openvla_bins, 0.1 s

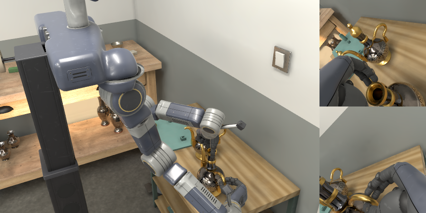R 244 284 1186, -34 -20 92, 93 -23 30, 11, tips 15 34 124, 24 59 125, 6 61 125, -10 40 64, -21 39 58. L 200 171 1233, 6 87 49, -2 49 -87, 44, tips 15 -17 124, 24 -76 125, 6 -76 125, -10 -41 66, -21 -39 59. Base. Camera 969, -6 -87 -49

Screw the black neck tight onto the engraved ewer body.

128 128 128 128 128 128 25 128 128 128 128 128 128 128 128 128 128 128 128 128 128 128 128 128 128 128 126 127 96 128 127 128 128 128 128 128 129 128 128 128 128 128 128 128 128 128 128
